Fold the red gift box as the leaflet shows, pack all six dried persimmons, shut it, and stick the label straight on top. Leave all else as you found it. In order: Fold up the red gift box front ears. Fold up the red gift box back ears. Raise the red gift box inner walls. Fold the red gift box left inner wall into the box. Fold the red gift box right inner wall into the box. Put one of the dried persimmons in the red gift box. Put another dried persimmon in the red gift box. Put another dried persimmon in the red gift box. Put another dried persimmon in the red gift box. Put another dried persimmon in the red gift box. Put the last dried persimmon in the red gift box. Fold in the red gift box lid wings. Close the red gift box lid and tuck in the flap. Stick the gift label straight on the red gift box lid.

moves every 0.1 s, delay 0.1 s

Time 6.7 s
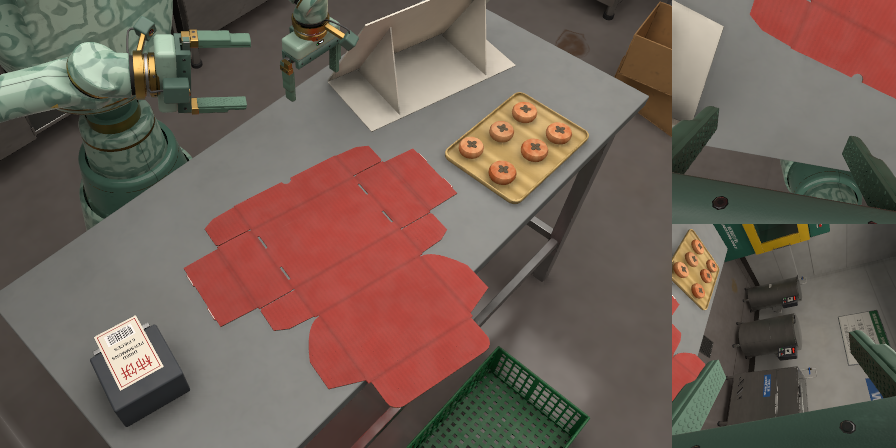C554 R471679439597520515521403490110e350662406 L492739506499600501428500430110e503650569

R481566475549538529500
R474565486544537528500
R468562495539536528500e508514503
R464557501534534528500e507513503
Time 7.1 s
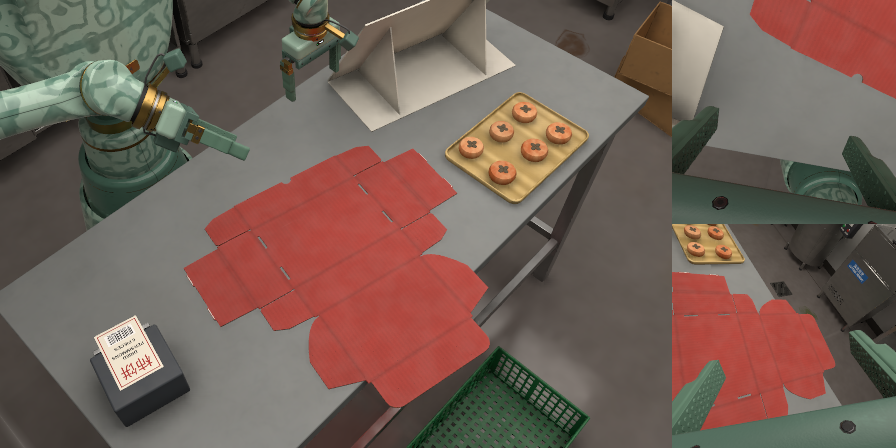C554 R464706428582557492527449418110e352668407 L492739506499600501428500430110e503650569

R461550507529531527500e507512503
R460543512525529526500e505511502
R460536514521526525500e505509502
R462529515517523523500e506509503
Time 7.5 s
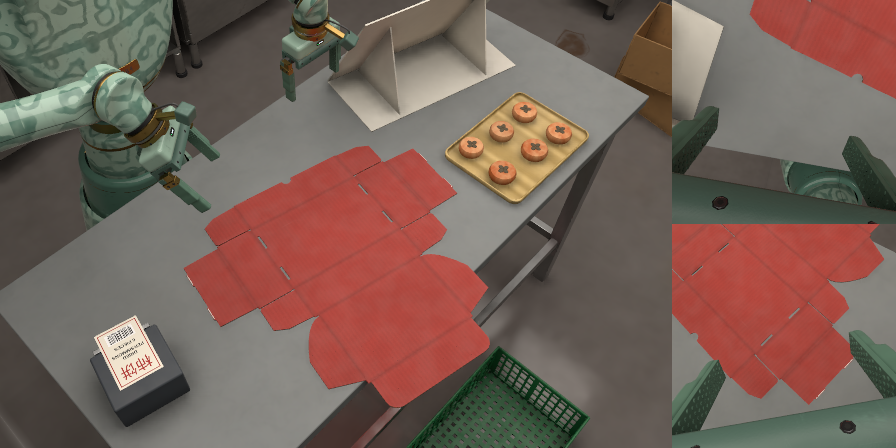C554 R448727430551586493494495400110e354674408 L492739506499600501428500430110e503650568

R465522515513520521500e505509503
R468517515511517519500e505509503
R472513513509514517500e504507502
R477509510506511514500e504506502
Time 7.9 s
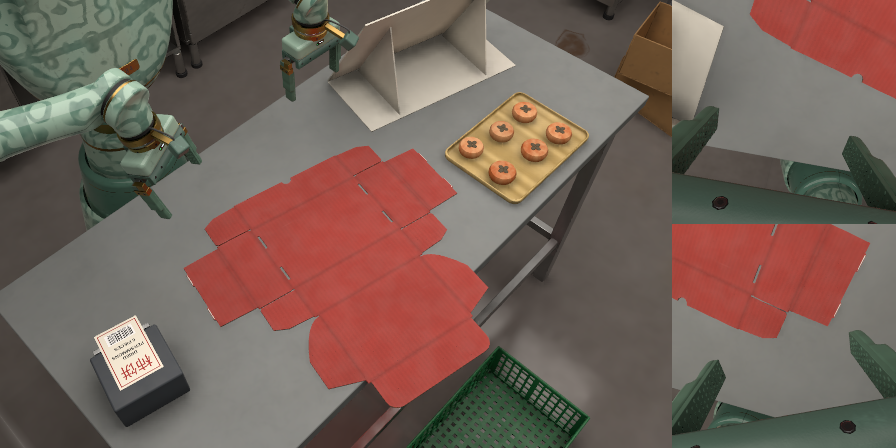C554 R434737436522598501464510407110e355678409 L492739506499600501428500430110e503650568

R482506508504508511500e502503501
R487504507503506508500e502503501
R492502505502504505500e501502501
R496501502
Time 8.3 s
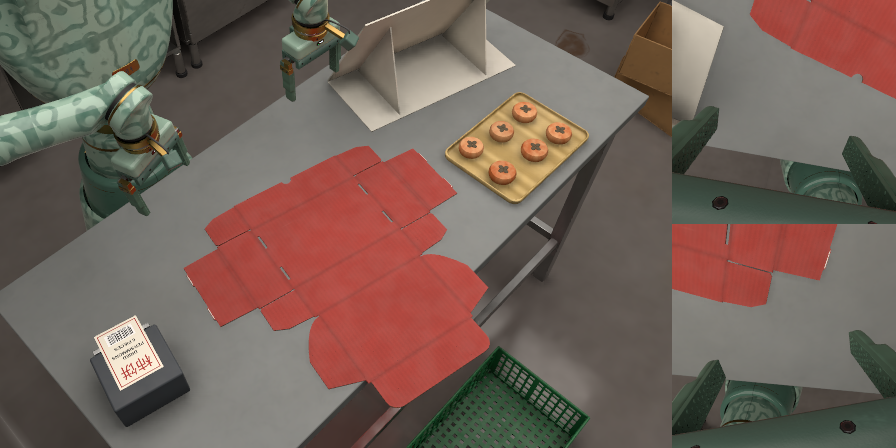C554 R426740440507600507451509413110e356680409 L492739506499600501428500430110e503650568

R499500500501500501500
R499500500
hold
hold
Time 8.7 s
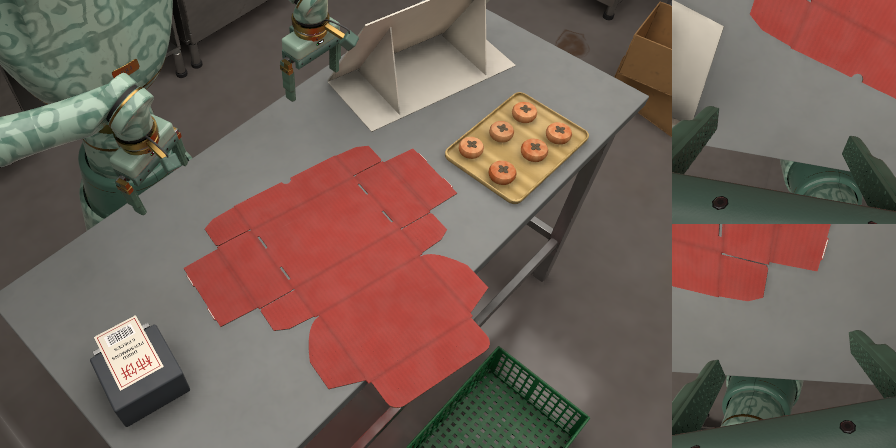C554 R425740440504600508449509414110e356680409 L492739506499600501428500430110e503650568

R500499500
hold
R500499500
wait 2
B500501499
B502507493
R500499501 B506518482
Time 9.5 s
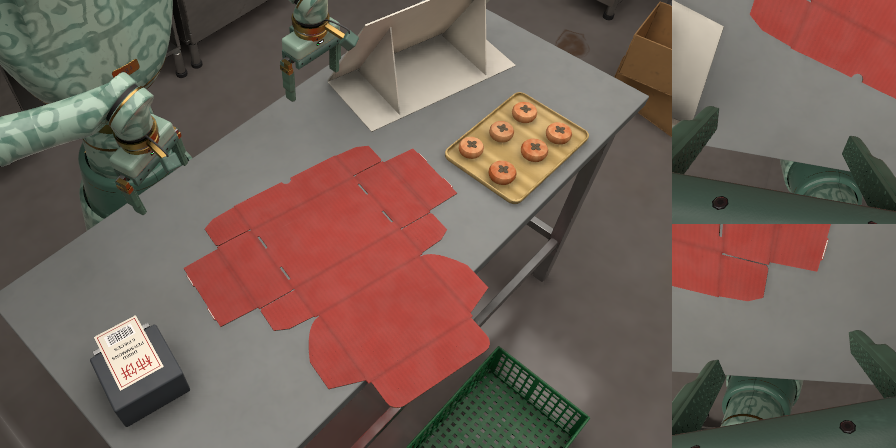C554 R425740440504600508449509414110e356680410 L492739506499600501428500430110e503649568

B510530470
B513541460
B516550450
B519556443
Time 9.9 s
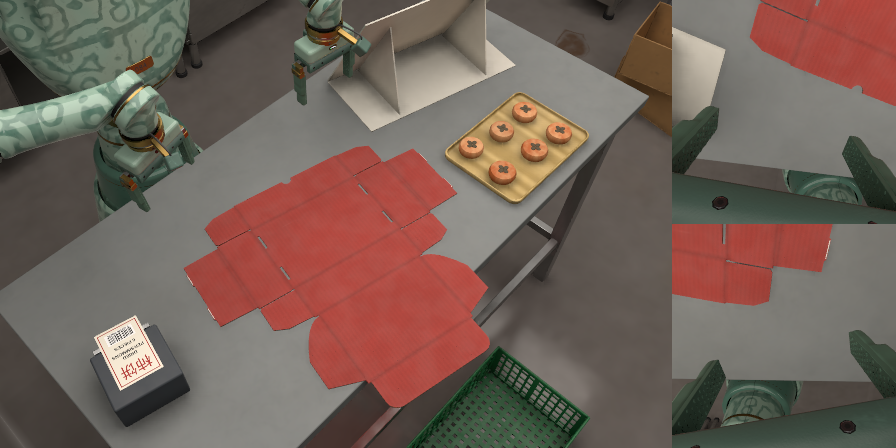C554 R428740442505600508443509419110e357680417 L500739502499600501423500436110e516649563

B521560439
B522563437
B522562438
B521558442
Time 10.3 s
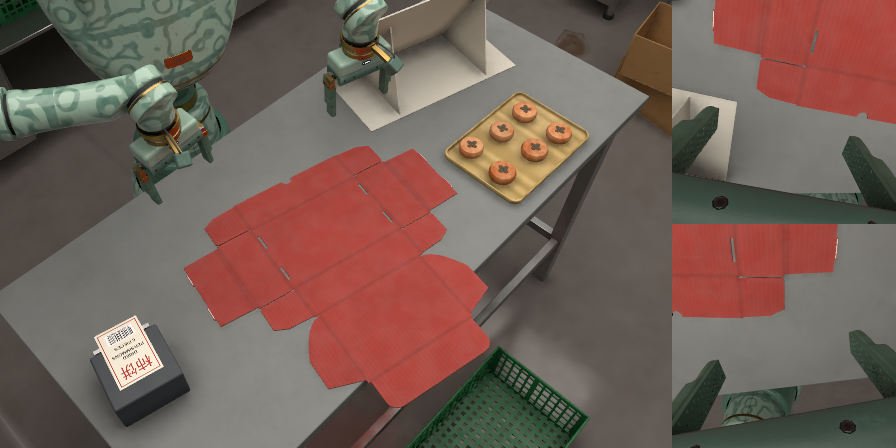C554 R435740444506600506430509430110e360680432 L516739491499600501413500450110e542649549

B518552448
B514544456
B511534466
B507522479
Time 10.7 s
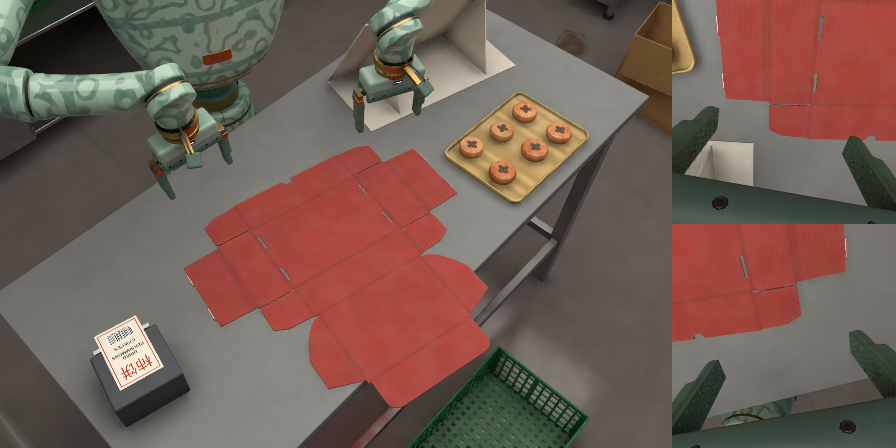C554 R442740445507600506420509441110e366680444 L530739479499600501407500464110e564649532

B503510491
hold
hold
hold
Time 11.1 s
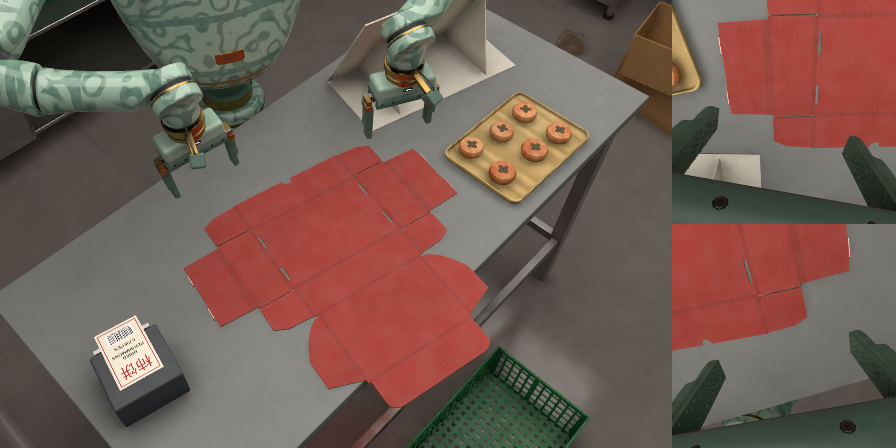C554 R444740445507600505417509444110e368680447 L533739476499600501405500468110e569650528

hold
hold
hold
hold
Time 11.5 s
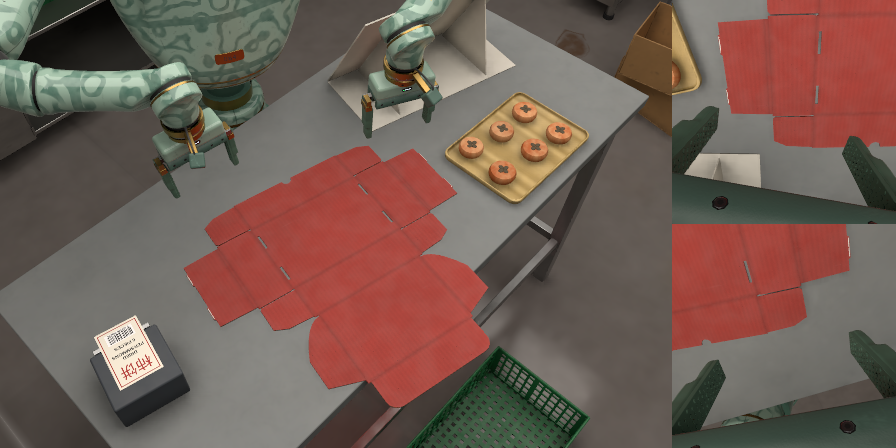C554 R444740445507600505417509444110e368680447 L533739476499600501405500468110e569650528

R500508501500500500460e499500500 L495508508499497501460e503509504
R500518500500500500460e501511503 L490518516499494502460e507520509
R500527500500500500470 L486527524499491503460e508530512
R500532501 L483532528498490503485e508529514
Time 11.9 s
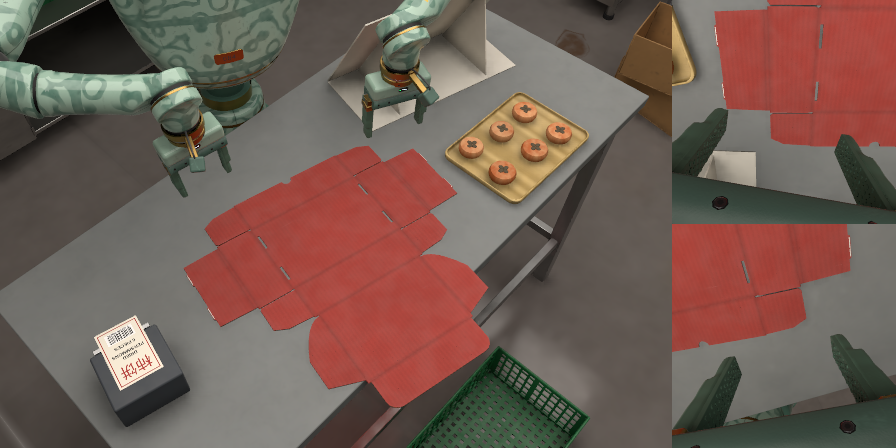C554 R444743445507600505417509444070e368681448 L530743479498600500407498464080e570653529

R500534501499501500500 L481534531497489503500e506527513
R500532501 L481532530497489503500e505529515
R500527501 L485527524498491503500e503526512
R500519500 L489520518499493502500e501519508
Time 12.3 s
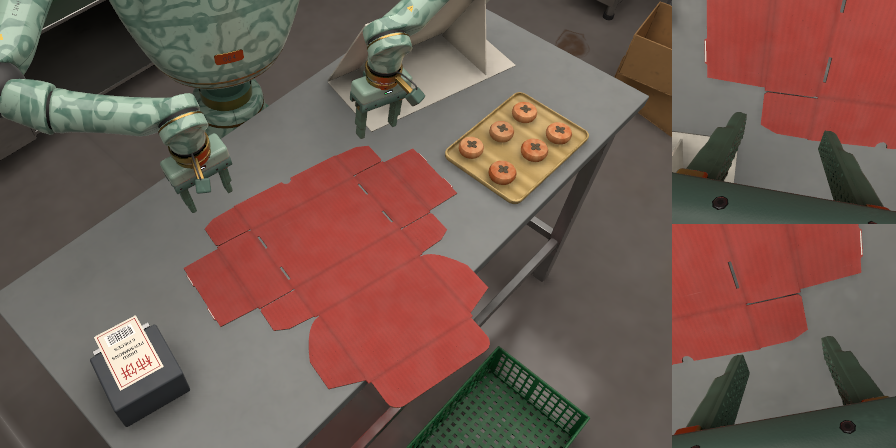C554 R444757446507600505417509445066e369690450 L523756491494600497414494450065e573666535

R500510500 L494510510e500510504
Le500503502
L499500501
hold
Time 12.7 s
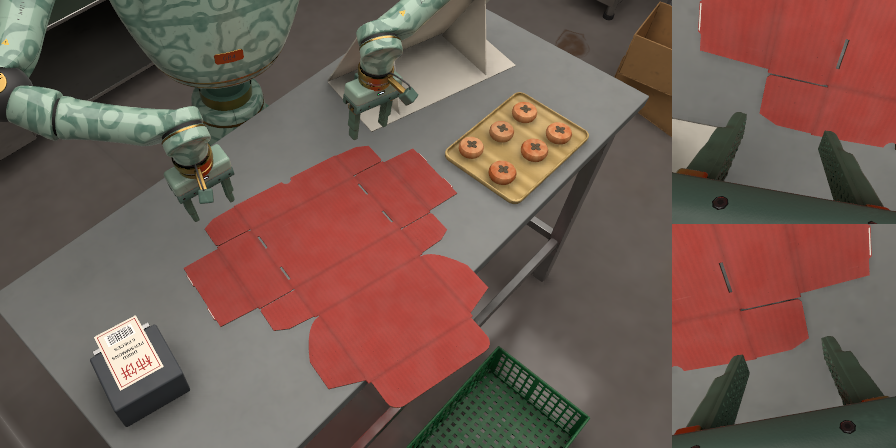C554 R444762446507600505417509445066e370693451 L520762496493600495417492445065e573671537

R500502500 L500502500
R500513500 L500513499
R500526500 L500526499
R500533500 L500533499
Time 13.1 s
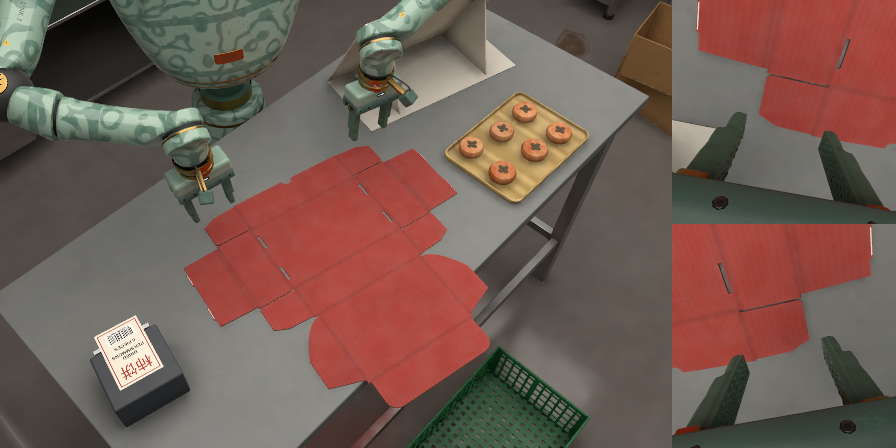C554 R444764446507600505417509445066e370694452 L520764496493600496417492445065e573672536

R501532500 L499532499
R501525501 L499525500
R500518501 L500517500
R500512501 L500511500
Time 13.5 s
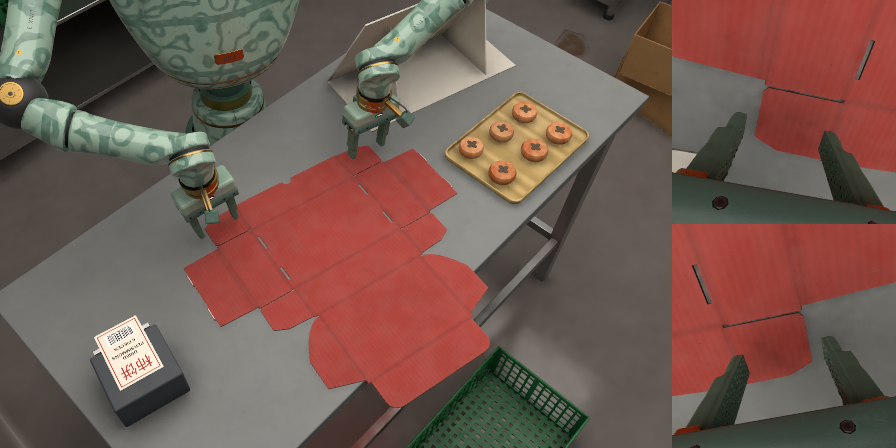C554 R444777446507600505417509445066e373701455 L520777495493600496417492445065e570679533

R500509500 L500509500
R500508500 L499508500
R500506500 L499506500
R500506501 L499504500
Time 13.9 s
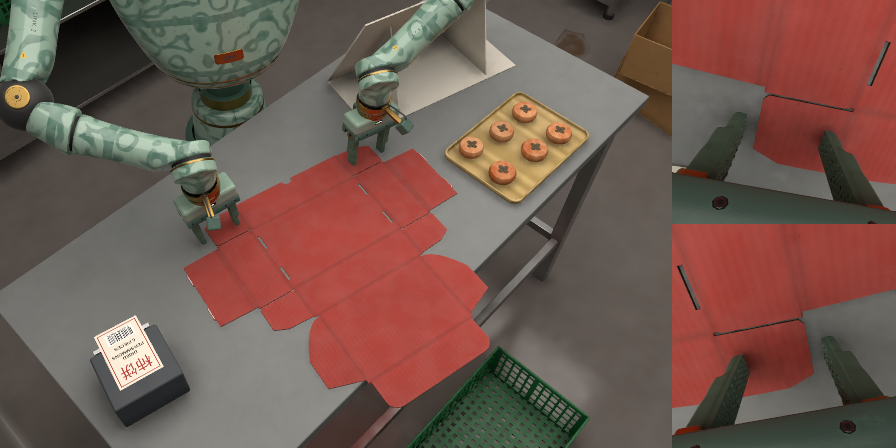C554 R444781446507600504417508445066e374703456 L520781495493600496417492445065e569682532

R500505501
hold
R500504501
hold
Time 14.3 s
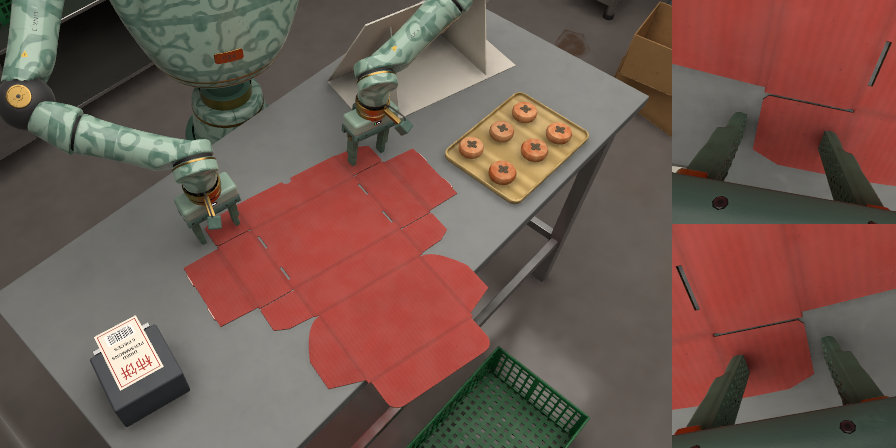C554 R444782446506600504417507445065e374703456 L520781495494600496417493445065e569682531

hold
R504504504502500498500 L496503498498500503500
R507503507 L492502496
R510503508502501497500 L490502494498500503500
R511502509 L488501492
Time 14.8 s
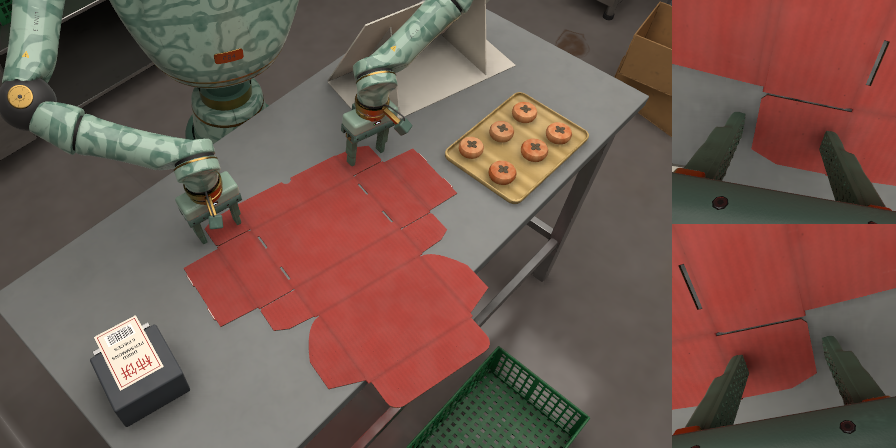C554 R445782446506600504417507445067e375703456 L519781495493600496417492445066e569682531

R506502511502502497500 L492501492498502503500
R500502514502504498500 L495501493498505503500
R495502519503507498500 L495501491498507502500
R492502521503509497500 L495501488497509502500
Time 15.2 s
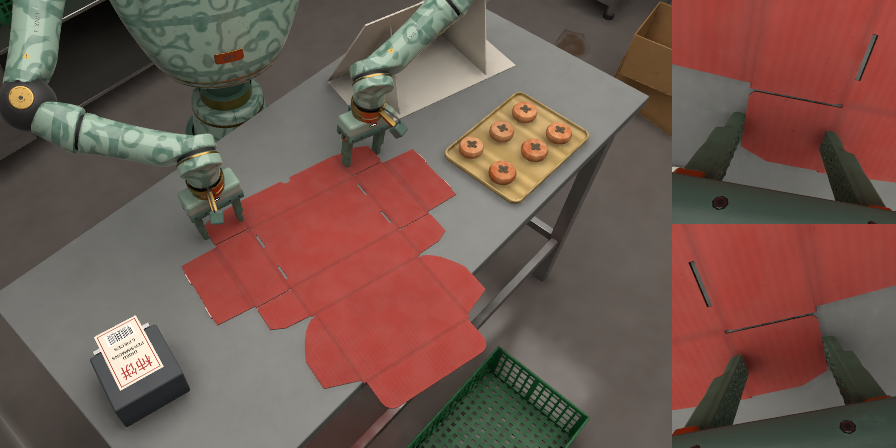C554 R445782449506600503415507448067e375704456 L517781494493600497415492448067e568683529

R490502522503510497500 L495501486497510502500
R489502524503510498500 L493500486497511503500
R489502524503510498500 L492500486497511503500
R490502523503510498500 L492500488497510503500
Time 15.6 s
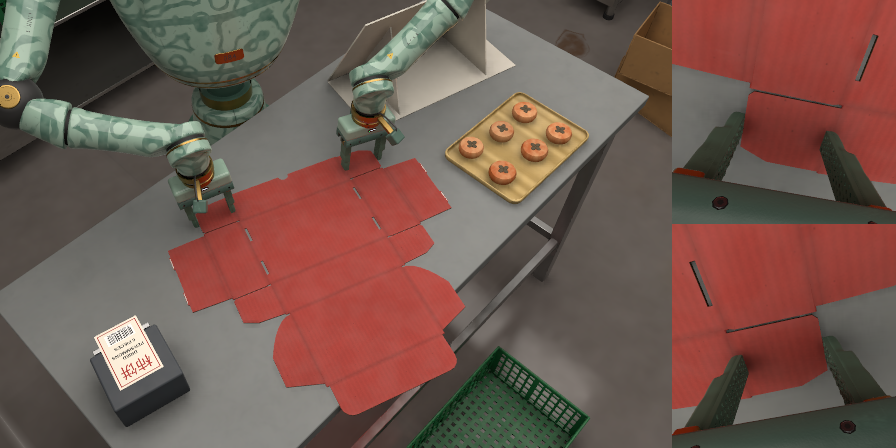C554 R440781456508600502409508460067e368704458 L517781491493600498409493460068e566682526

R492502521503509498500 L492500489497509503500
R495502517503507498500 L492499491498507503500
R498502512
R501502508502502498500 L493499495498502503500
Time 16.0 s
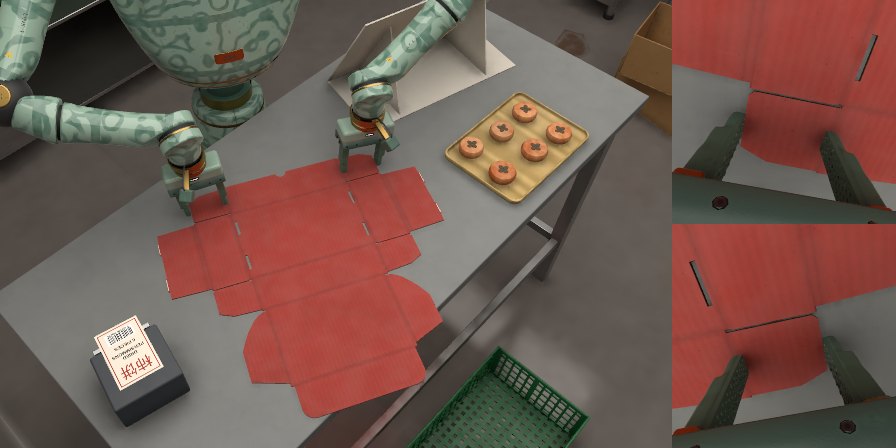C554 R436781461508600502405508469067e363705460 L516781488493600498405493469067e565682524

R502502506
hold
L494500498
R504502503502500498500 L495500498
R506500501503499497500 L495498498498499504500
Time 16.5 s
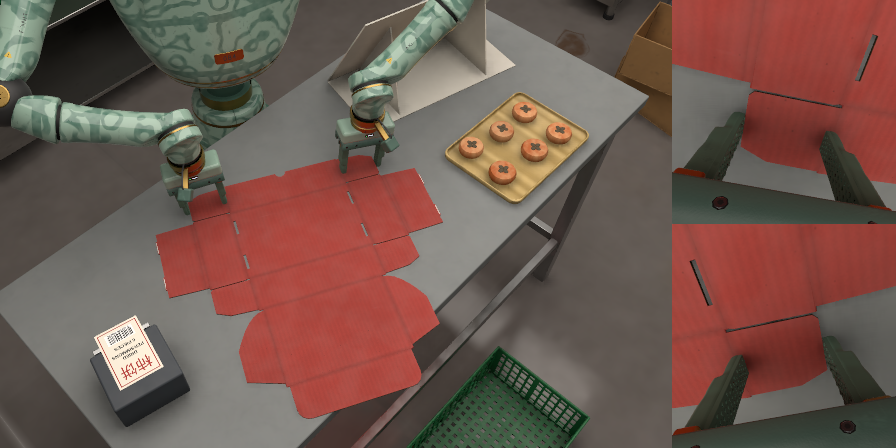C554 R436781462508600502405508470067e363705460 L516781488493600498405492470067e565682524

R508488501504500493500 L494485497497499508500
R510472501504500489500 L492471497496500511500
R514464504504500486500 L487464496495500513500
R518467507505500486500 L482467495495500514500
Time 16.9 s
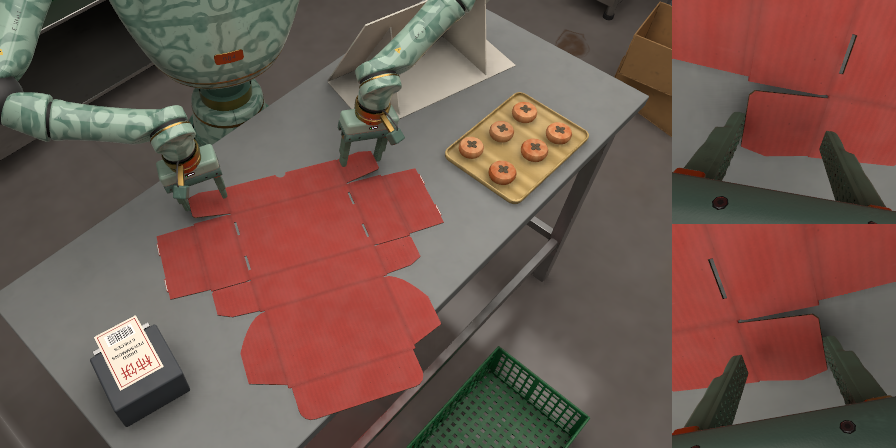C554 R437774461515599505406516470068e360703459 L516774487484599494406483469067e568679528

R521474509505500487500 L479474494496500513500e506490509
R519481508505500487500 L481481495496500513500
R500495502505500486500 L500494501496500514500
R480509495505500485500 L521509508496500515500
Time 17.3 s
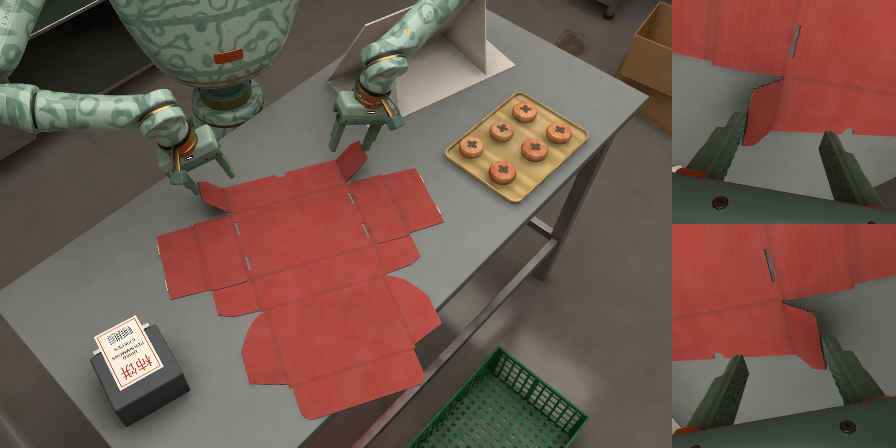C554 R443764463531594511410533471066e356699459 L510763485469594489410467471065e571674533

R472522492505500485500 L529522510495500515500
R475528492504500486500 L524528508494500514500
R488523496503500489500 L512523504496500510500
R501512500502500493500 L499512499497500506500
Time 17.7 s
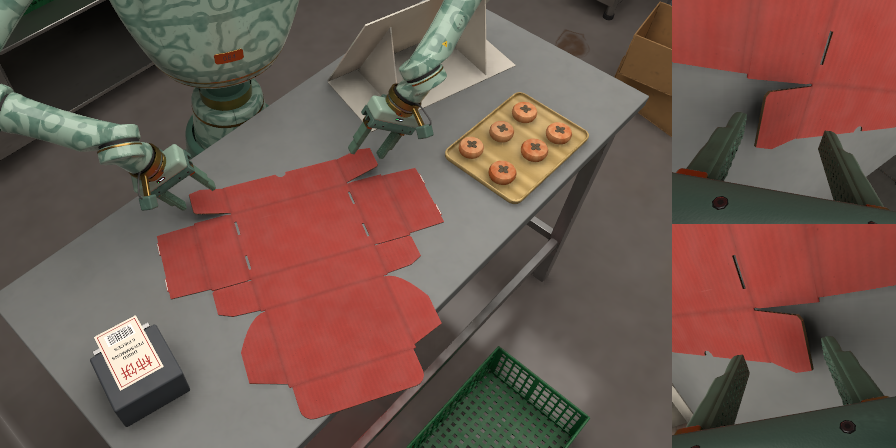C554 R433773460549586517418552474066e342700468 L520773489450585483419448473065e574679545

R512503504 L488502496499500503500
R517497507 L482497495
R518487506 L482488495
R516480505 L484480495
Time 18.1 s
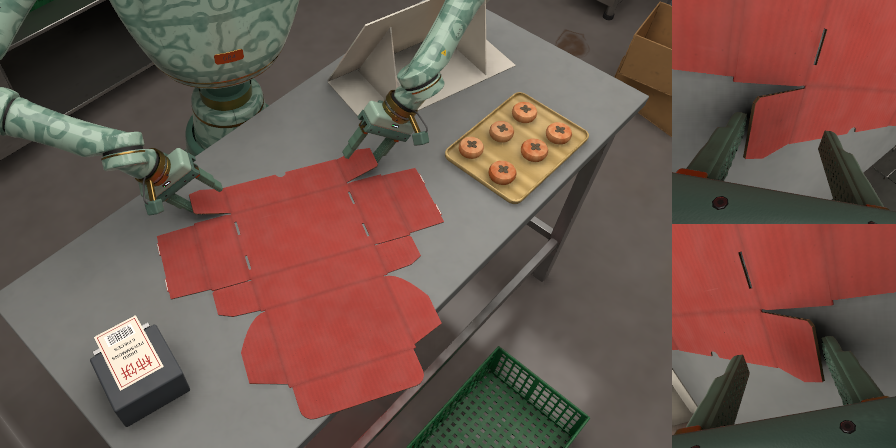C554 R438774462552583518421555474066e344703469 L515774487447583483421444474065e573682544

R518478506 L481478494
R523481508500500499500 L477480493e498491485
R527486509 L473486492e496494481
R529491510 L471491491e494499479
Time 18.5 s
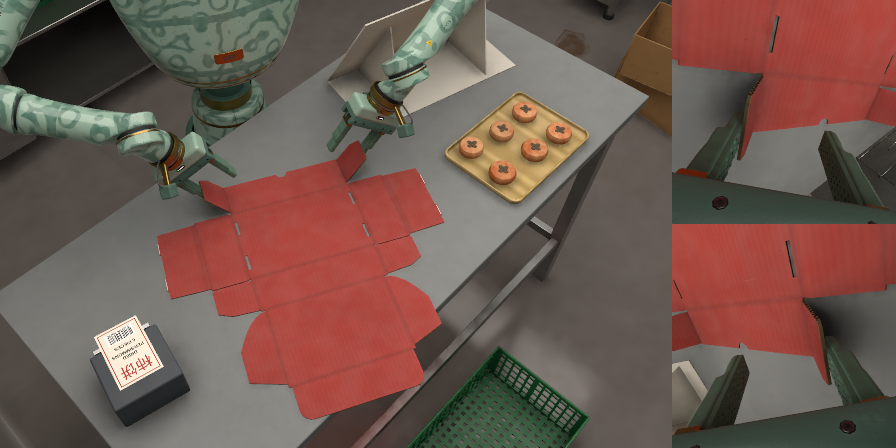C554 R447766465553583518421556475066e348702466 L506765484447583482421445474065e573678541

R528499510 L472499491e491504477
R525507509 L475507492
R521514507 L478514493
R517518506 L481518494
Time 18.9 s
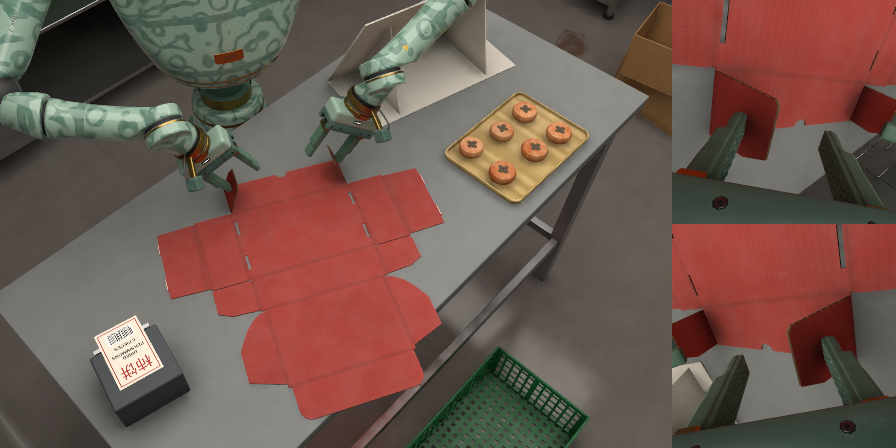C554 R458767468553583518421556474066e357706463 L495766481447583483421445474065e570679531

R512521505 L487520496
R508520504 L492520498499500500500
R503513502 L497513499
L499505500
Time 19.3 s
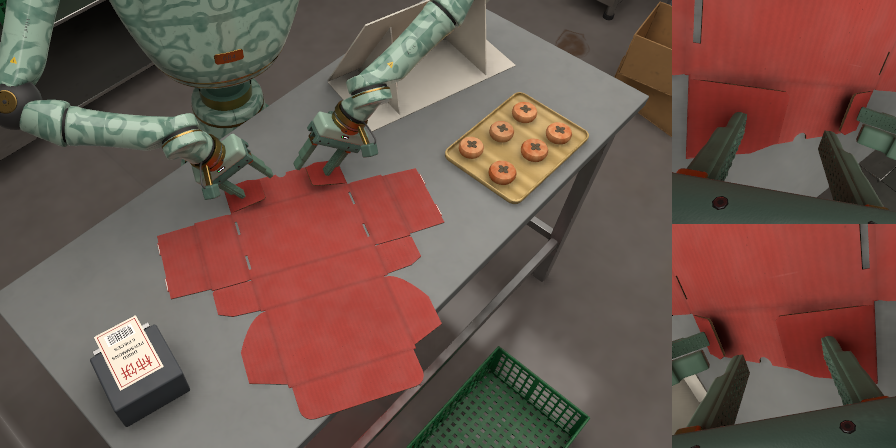C554 R463775470553583518421556474065e363712465 L490774479447583482421444474065e565685526

hold
hold
R494490495500500503500 L508489500501500498500
R489479488498500506500 L518478498502500494500
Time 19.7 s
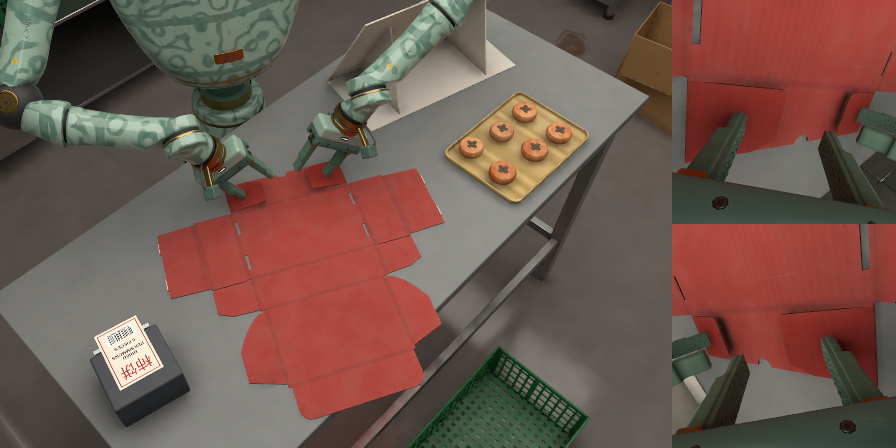C554 R462774470553583518421555474065e364712465 L490774479447583482421444474065e565686526

R483471474495501510500 L531471491502500489500
R479472461493501513500 L542472483502500486500
R480481447490501514500 L549480471500499483500
R483493439489501514500 L550492461499499482500e495481484
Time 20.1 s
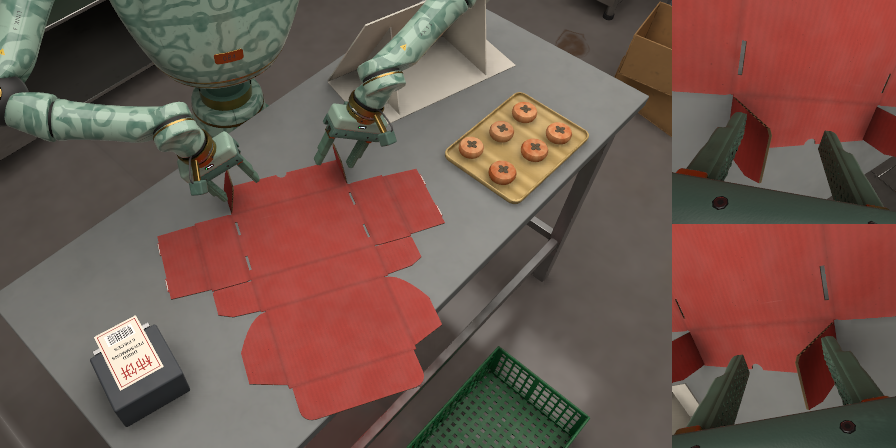C554 R455764457540591510413541471066e362703459 L505763474462591484413459473065e568676527

R490502435489501512500 L547501453498499484500e489490477
R495506434490501509500 L543506449498498487500e485498474
R499508434491501507500 L540508448497498488500e482504473
R500509435491502507500 L539509448497498488500e479508473
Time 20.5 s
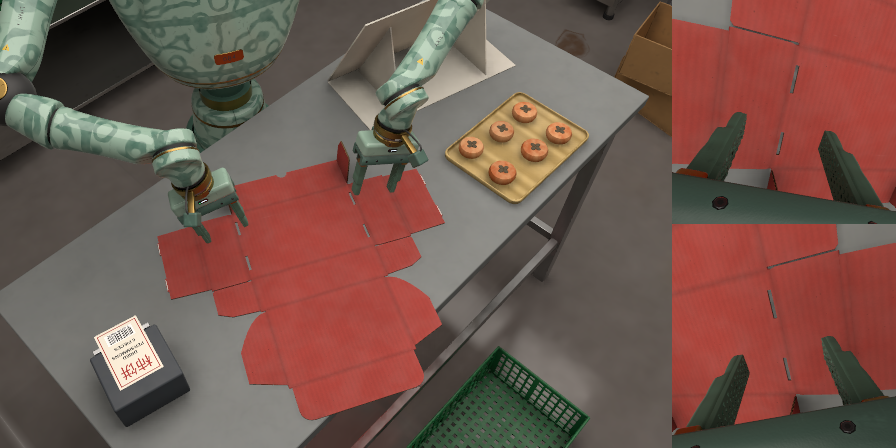C554 R451766430525597496408523468066e369698454 L523765454482596481407477472065e564672519

R500515441491502507500 L536514452497498489500e476514474
R500520450492501505500 L530520459497499491500e474520476
R500525470494501503500 L518525475498499494500
R500526488 L507526489
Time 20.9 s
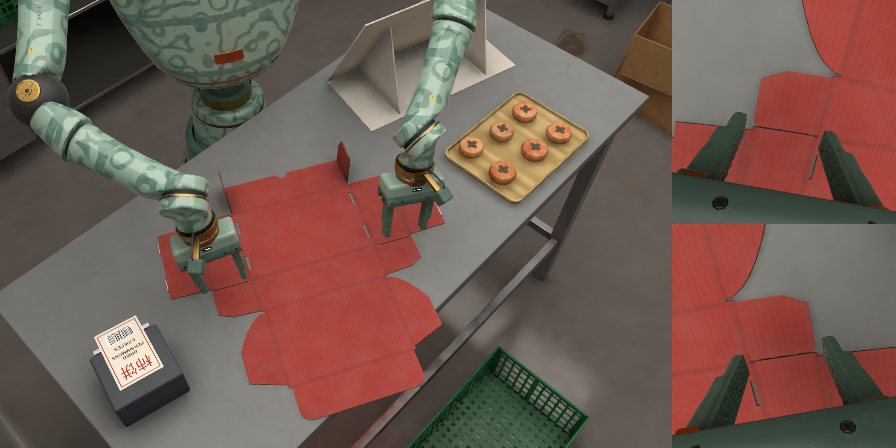C554 R452773408517598486406511468066e382698452 L537772436495597478405489471065e555677508

R499520498 L501521498
R500513500499500500500 L500514500
R500509501 L500509500
R501508501 L499507500
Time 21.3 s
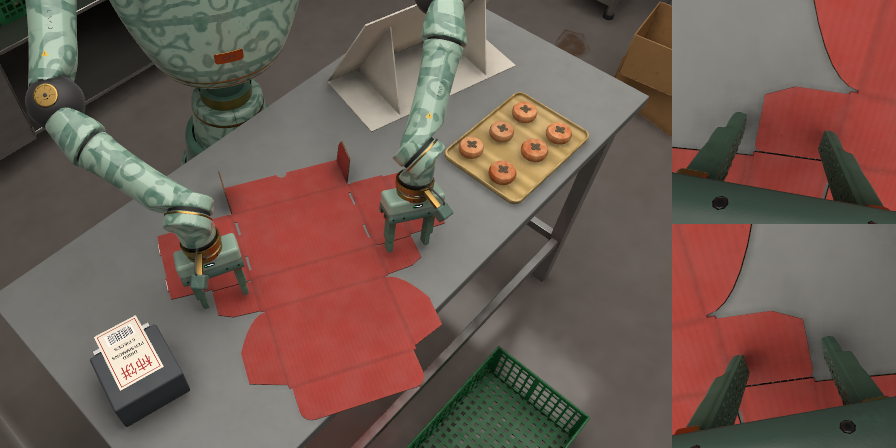C554 R452781406516598484406510468066e388701454 L538780434497597477405490470065e550684506

R504505502 L495504499
R508505503 L491502497
R511504504 L490500495
R514501505501499497500 L491497496499501501500
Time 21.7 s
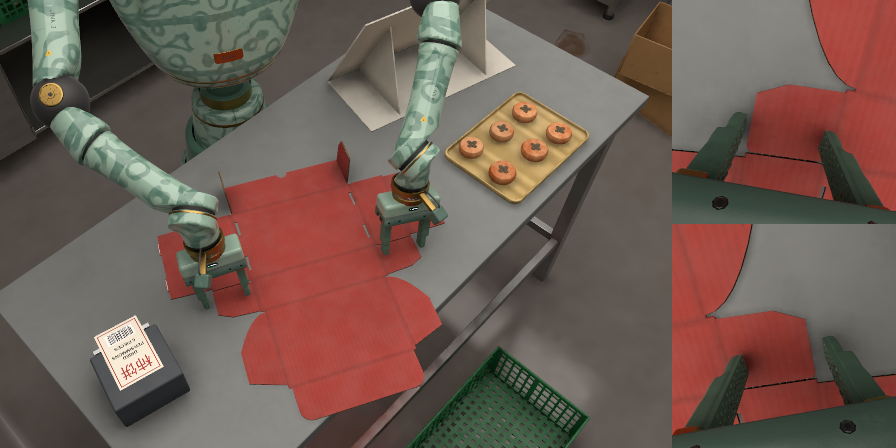C554 R452781406513598483406507468067e390702454 L535781434497597477405490471065e548686505

R515488506503498492500 L494484498498501505500
R512473505504498488500e479491493 L494470499497502509500
R514464506504498486500 L487464497496503512500
R517467508504497486500 L481467496496503512500
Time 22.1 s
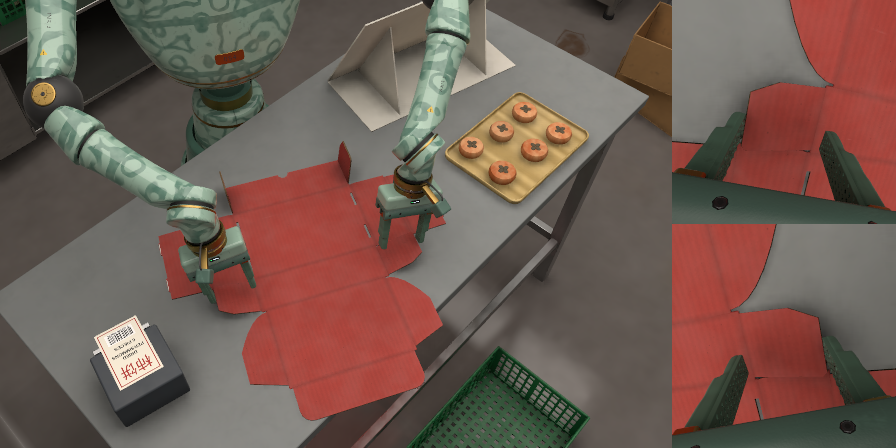C554 R456775407521597486407516467067e387700453 L534773433490596474405483472066e552683507

R521473508505497487500 L479474495496503512500e508492506
R519481508505497488500 L482482496496503512500
R500494502504497487500 L501495502496503513500
R479509495505497485500 L522509509496503514500
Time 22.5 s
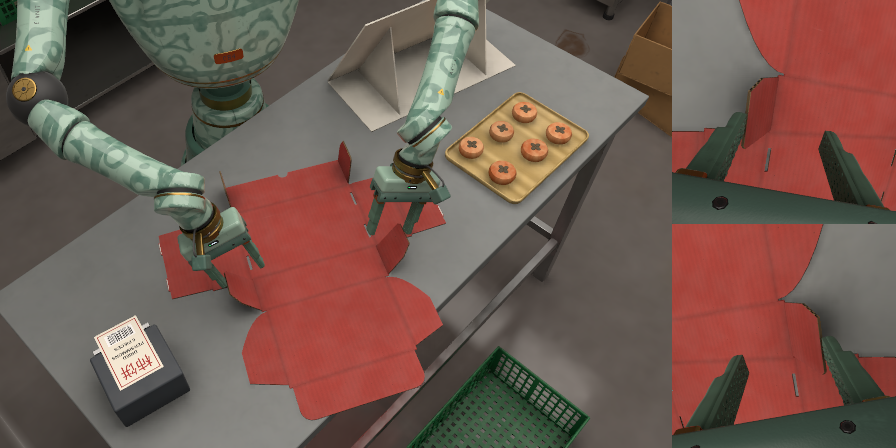C554 R461764410537593492412532464066e382697452 L527763431474592470408467478065e556679510

R471523491505497485500 L530523511496503514500
R475528493504498486500 L525528510495503514500
R488523498503498489500 L511523506496502510500
R501512501502499493500 L498512501497501506500
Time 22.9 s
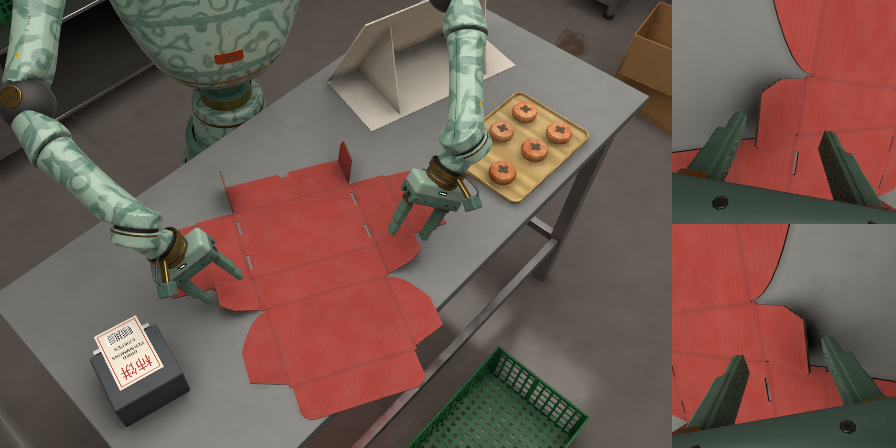C554 R451774407554584500422551464066e374704456 L538772435456583467416449484065e557691517

R512502504 L487503496
R517497507500500499500 L483497494
R518487507 L482487494500500500500
R516480506 L483479495
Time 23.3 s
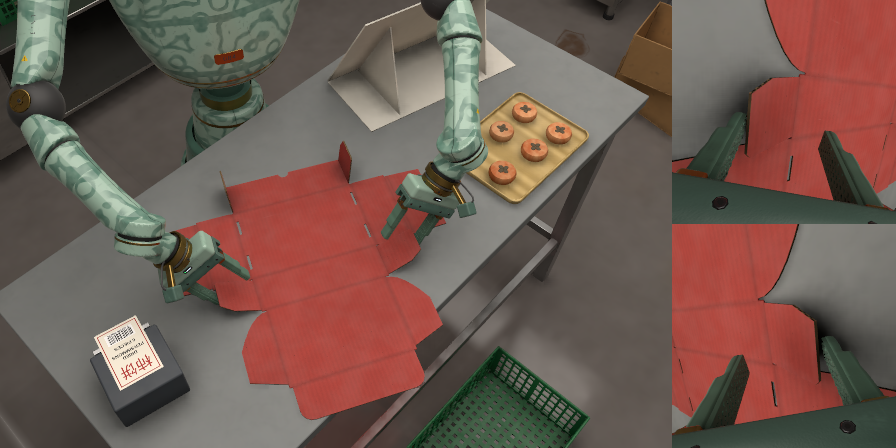C554 R456774409558581501424555464066e377707458 L533773434453581466417446485065e555695516

R518477506 L481478494
R523480508 L477481493e502486493
R527486509 L473486492
R528492509 L471490491
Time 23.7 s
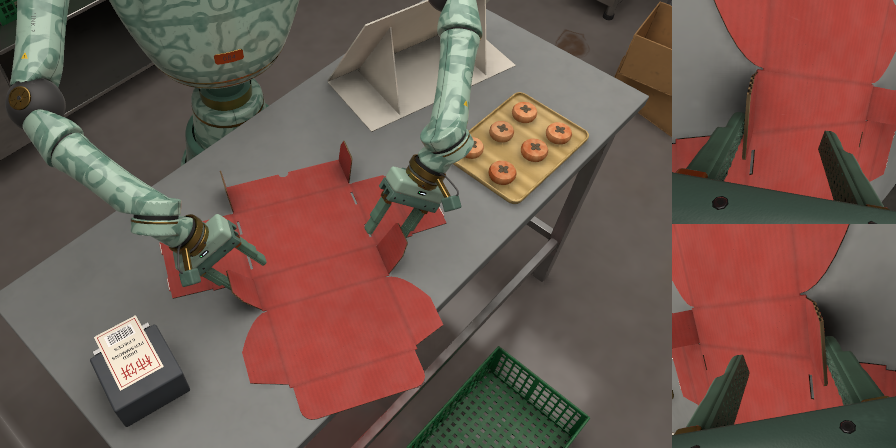C554 R465766411558581501424555464066e378704456 L524765431453581466417446485065e556689515

R528499510 L472499492
R525506509 L475506492
R521514508 L479513493
R518518507 L482518494
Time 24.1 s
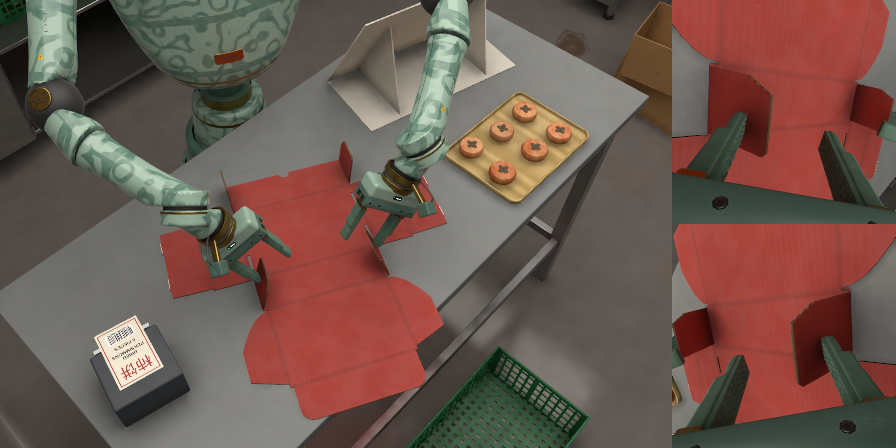C554 R476767415558581501424555464066e386704455 L513765427453581466418445485065e553689510

R512521505 L487521497
R507520503 L492520498
R503513502 L496513499
R501505501
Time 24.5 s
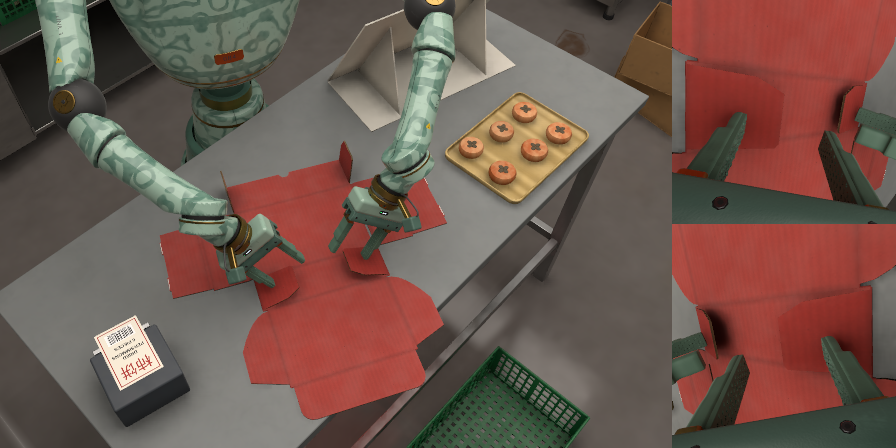C554 R480775417558581501424555464065e394707458 L509773426452581466418445485065e546694507

R500502500
hold
hold
R493489500499501503500 L507488505501500497500
